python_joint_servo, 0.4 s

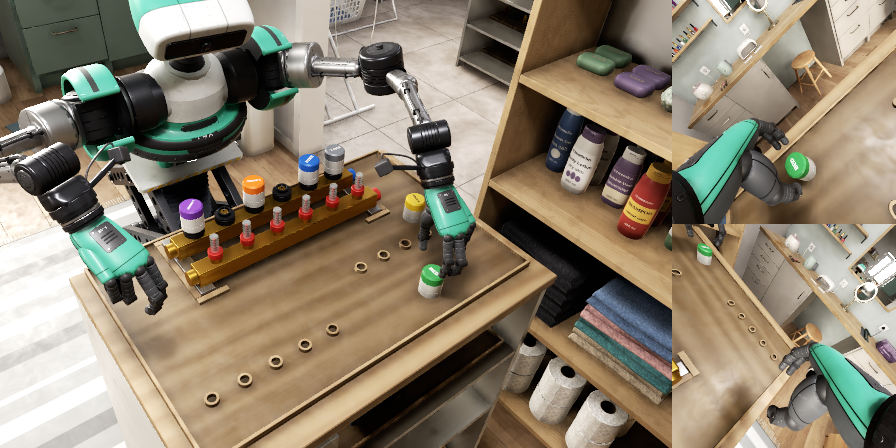R joints 124 71 -83 95 95 -77 5, 581 -330 1022, 0 1 -100, 94 35 0, 55, tips 14 12 124, 24 81 125, 6 81 125, -10 40 66, -22 39 60. L joints 124 31 -101 64 89 -61 26, 736 164 954, -1 -1 -100, -99 17 0, 60, tips 15 -9 125, 24 -84 125, 6 -84 125, -10 -40 66, -21 -39 60. Torso joints 131. Base. Camera 1216 -487 1707, -57 49 -66, 60 80 6
right.servo_j([2.171, 1.233, -1.447, 1.649, 1.665, -1.336, 0.088])
right.gripper.move(0.055)
right.move_thumb(0.014, 0.012, 0.124)
right.move_index(0.024, 0.081, 0.125)
right.move_middle(0.006, 0.081, 0.125)
right.move_ring(-0.010, 0.040, 0.066)
right.move_little(-0.022, 0.039, 0.060)
left.servo_j([2.157, 0.547, -1.754, 1.118, 1.560, -1.066, 0.452])
left.gripper.move(0.060)
left.move_thumb(0.015, -0.009, 0.125)
left.move_index(0.024, -0.084, 0.125)
left.move_middle(0.006, -0.084, 0.125)
left.move_ring(-0.010, -0.040, 0.066)
left.move_little(-0.021, -0.039, 0.060)
torso.move(0.131)
base.move(0.000, 0.000, 0.000)

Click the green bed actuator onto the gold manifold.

right.servo_j([2.169, 1.234, -1.448, 1.650, 1.666, -1.334, 0.088])
right.move_thumb(0.015, 0.011, 0.124)
right.move_middle(0.006, 0.082, 0.125)
right.move_little(-0.021, 0.039, 0.060)
left.servo_j([2.165, 0.542, -1.784, 1.119, 1.563, -1.045, 0.464])
left.gripper.move(0.059)
left.move_ring(-0.010, -0.040, 0.065)
left.move_little(-0.021, -0.039, 0.059)
